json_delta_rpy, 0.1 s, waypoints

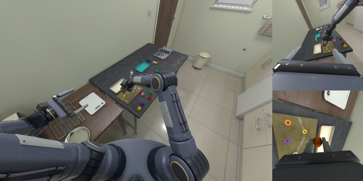R 608 143 82, 29 49 -82, 29 77 56, 31. L 334 337 318, 83 -50 -23, -55 -71 -43, 110. Camera 49 4 741, 64 2 -77, 3 -100 0

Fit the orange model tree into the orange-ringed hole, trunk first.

{"right": {"position": {"x": -32.7, "y": -13.2, "z": 5.1}, "rotation": {"roll": -13.6, "pitch": -11.0, "yaw": 30.1}, "grip": 0.24}, "left": {"position": {"x": -0.3, "y": 0.5, "z": -0.2}, "rotation": {"roll": 0.1, "pitch": 0.0, "yaw": 0.0}}}
